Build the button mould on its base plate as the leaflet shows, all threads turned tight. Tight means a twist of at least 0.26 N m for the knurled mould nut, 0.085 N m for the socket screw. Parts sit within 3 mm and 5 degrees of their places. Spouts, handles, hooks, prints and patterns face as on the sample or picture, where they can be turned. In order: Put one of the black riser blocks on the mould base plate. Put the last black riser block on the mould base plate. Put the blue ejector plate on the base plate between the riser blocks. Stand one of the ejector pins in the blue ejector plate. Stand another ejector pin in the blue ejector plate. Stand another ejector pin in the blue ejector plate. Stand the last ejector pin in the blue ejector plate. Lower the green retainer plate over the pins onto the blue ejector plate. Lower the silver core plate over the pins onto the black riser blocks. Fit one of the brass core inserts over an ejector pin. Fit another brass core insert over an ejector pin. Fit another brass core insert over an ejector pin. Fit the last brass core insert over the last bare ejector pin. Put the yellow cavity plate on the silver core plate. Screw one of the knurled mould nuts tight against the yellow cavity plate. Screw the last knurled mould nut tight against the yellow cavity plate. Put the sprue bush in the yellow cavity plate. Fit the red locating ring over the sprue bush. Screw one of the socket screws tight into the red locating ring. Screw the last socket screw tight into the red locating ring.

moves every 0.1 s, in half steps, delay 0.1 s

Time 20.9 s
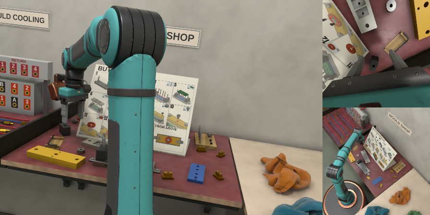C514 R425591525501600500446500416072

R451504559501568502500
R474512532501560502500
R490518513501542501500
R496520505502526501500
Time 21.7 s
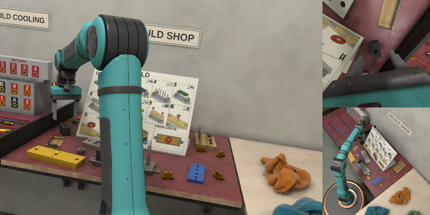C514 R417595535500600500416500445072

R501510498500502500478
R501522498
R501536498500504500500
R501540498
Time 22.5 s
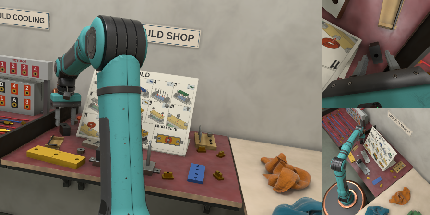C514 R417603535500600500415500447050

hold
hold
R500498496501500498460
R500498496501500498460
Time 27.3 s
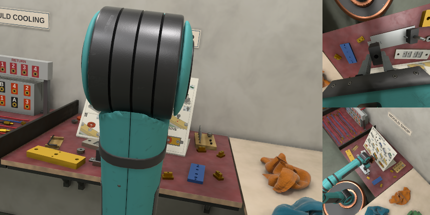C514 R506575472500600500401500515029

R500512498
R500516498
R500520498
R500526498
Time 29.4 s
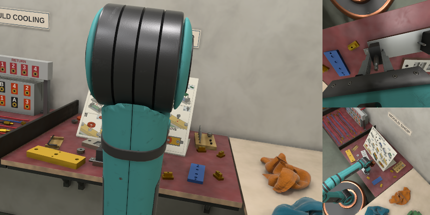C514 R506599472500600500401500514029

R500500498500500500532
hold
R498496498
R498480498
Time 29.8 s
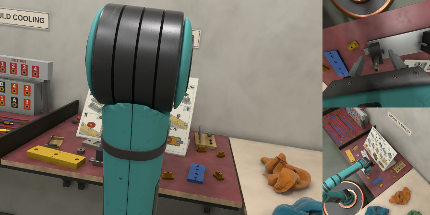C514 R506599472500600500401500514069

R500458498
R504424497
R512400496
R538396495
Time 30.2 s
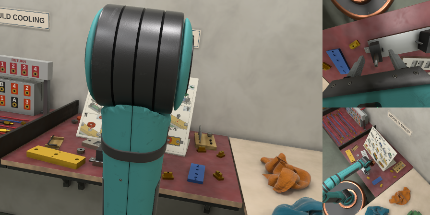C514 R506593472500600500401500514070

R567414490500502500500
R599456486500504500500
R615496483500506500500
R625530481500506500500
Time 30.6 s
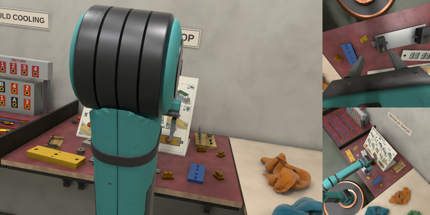C514 R514581471500600500401500515070

R625548482500506498500
R621562482500506498500
R613572484
R591576487500504498500
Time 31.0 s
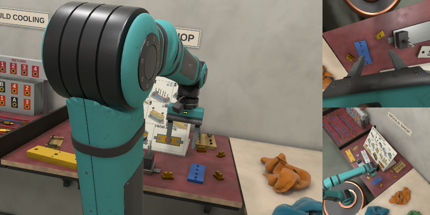C514 R535588469499600500402499518070

R569574489
R541562492
R523546493
R509528496
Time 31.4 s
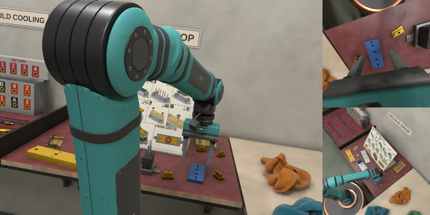C514 R545598468499600500402499520070

hold
hold
hold
hold
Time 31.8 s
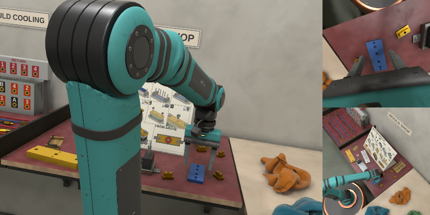C514 R546601467500600500402500520070

R500510498
R500524498
R500538498
R500544498
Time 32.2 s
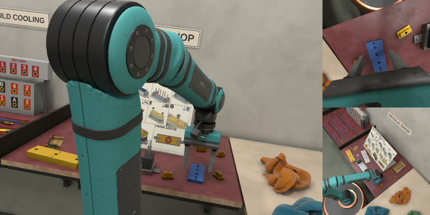C514 R546603467500600500402500520070

R500538498
R500528498
R498516498
R498508498
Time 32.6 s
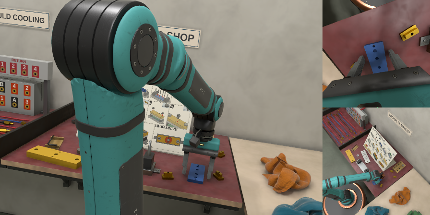C514 R547609467500600500402500520070

hold
hold
hold
R500498500500500500460
R500498500500500500460
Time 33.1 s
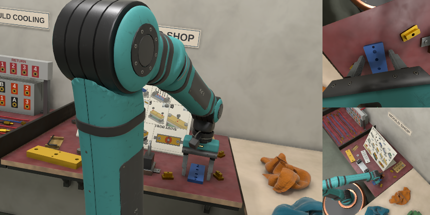C514 R546610467500600500402500520070

R500498500500500500460
R500498498500500500490
R500498498500500500490
R500498498500500500490
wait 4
R495478497500498500500
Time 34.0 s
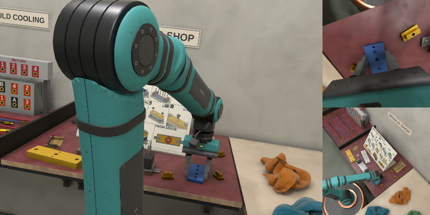C514 R546610467500600500402500520050

R489454494500492500500
R469422488500474500500
R450398481500456500500
R429384475500438500500
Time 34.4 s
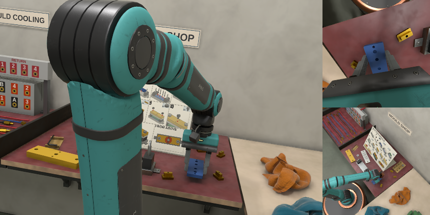C514 R544604466500600500401500513050

R417380472500426500500
R406384474500416500500
R398390477500408502500
R390400489500404502500
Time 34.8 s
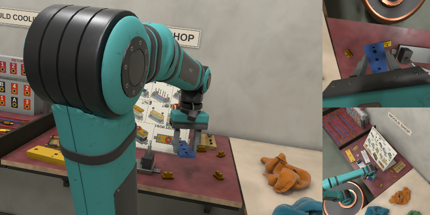C514 R530584462501600500405501469050

R386414501499402502500
R385434518499400502500
R384456532499400502500
R382484546500400503500
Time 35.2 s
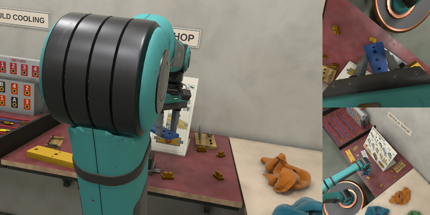C514 R515573463501600500428501430050

R382516555500402503500
R396556554501414502500
R417588544501432502500
R445604531501456502500
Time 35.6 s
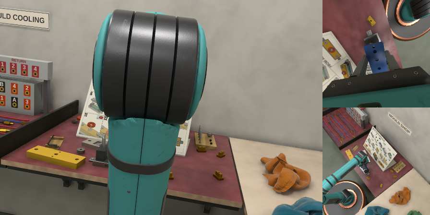C514 R498576471501600500470500404050

R469604516501474502500
R487584505
R494562499
R498536498
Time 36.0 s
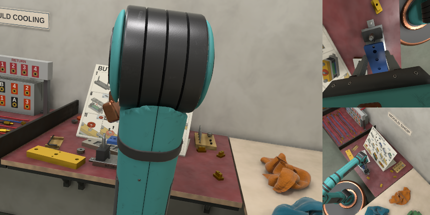C514 R493591474500600500485500401050

hold
hold
hold
hold
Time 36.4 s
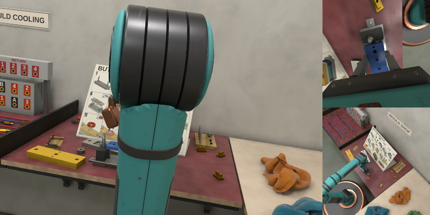C514 R493595474500600500485500401050

R500502498
R500508498
R500514498
R500516498
R500524498
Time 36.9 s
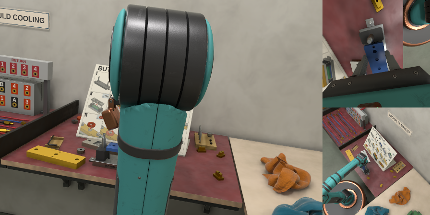C514 R493597474500600500485500401050

R500530498
R500538498
R500540498
R500534498
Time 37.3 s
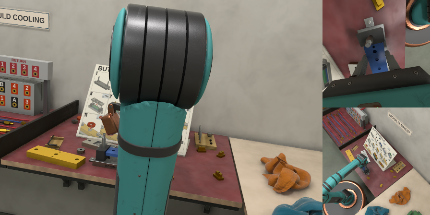C514 R493602474500600500485500401050

R500524498
R500514498
hold
hold
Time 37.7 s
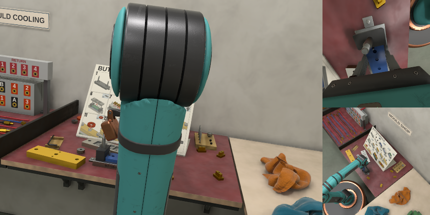C514 R493606474500600500485500401050

hold
R500500500500498500514
hold
hold
hold
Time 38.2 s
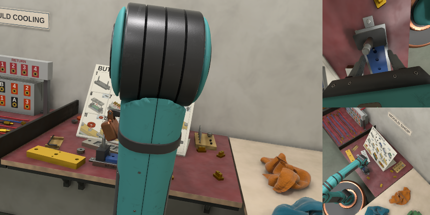C514 R493606474500600500486500401064

R500486498
R500466498
R502434500
R506400501500502500500
R524380511500504502500
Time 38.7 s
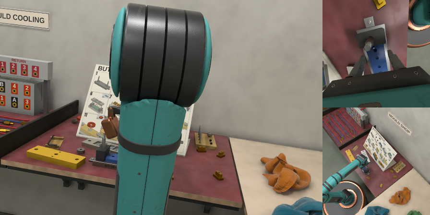C514 R493602474500600500486500401064

R550380525501506506500
R577400543501508510500
R602432557502510512500
R618462566502510514500
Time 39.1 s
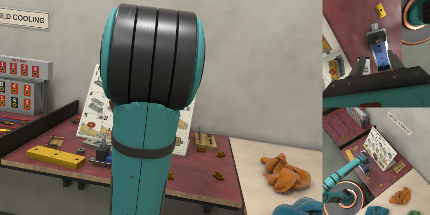C514 R499585477497600500484500401064

R628484571502510514500
R632494572505512513500
R633498573505512513500
R633498573505512513500
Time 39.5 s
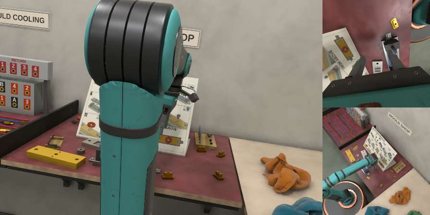C514 R519580489488599502478500403064

R633498573505512513500
R633500576505512513500
R631500579506512513500
R628500582504512513500
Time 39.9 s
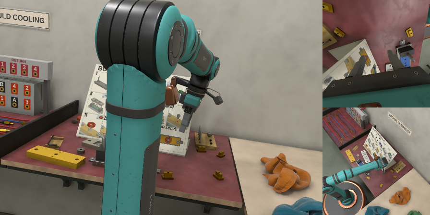C514 R539580501481598506472500404064

R623500588504512513500
R617502595504512511500
R609504603506510511500
R597506612505510509500
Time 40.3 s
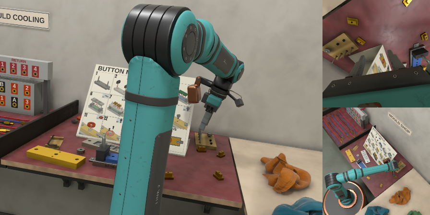C514 R558580515474596509466499406064

R584508622505508509500
R566508633505506507500
R548510640502506506500
R516510640502504504500
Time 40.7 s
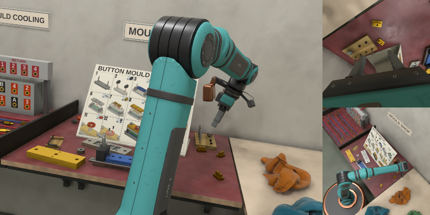C514 R571582534470595512462500408064

R479510632502504504500
R446510608
R421512575
R422514542
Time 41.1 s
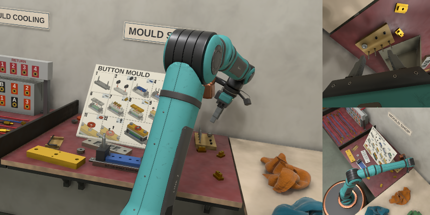C514 R569584553469594513460499408064

R441520519
R464520507
hold
hold
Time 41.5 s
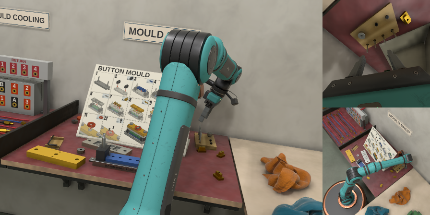C514 R560586557469594513460499408064

R497500499
hold
hold
R499498498502500499460
R499498498502500499460
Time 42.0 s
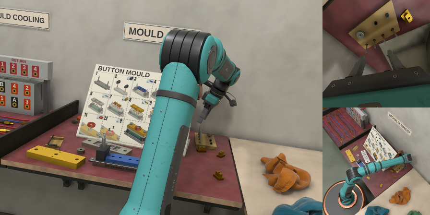C514 R559587557468594513460500408064

R499498498500500500466
hold
hold
hold
